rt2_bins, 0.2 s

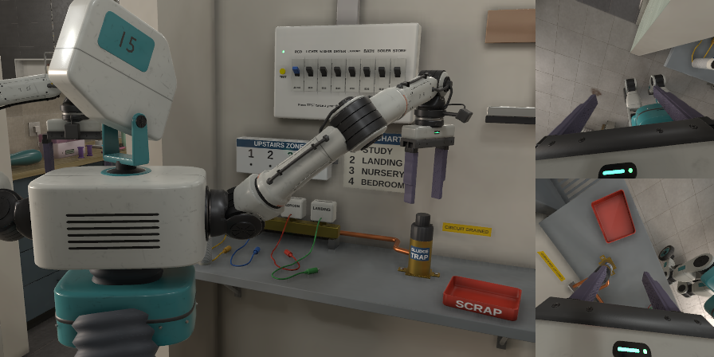R 136 -670 230, 0 0 -100, -45 89 0, 82. L 300 165 225, 0 0 -100, 0 -100 0, 128. Base. Camera -955 -214 501, 98 -8 -20, -8 -100 1

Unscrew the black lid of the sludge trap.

0 150 118 117 128 128 59 92 128 128 128 128 128 128 0 128 128 128
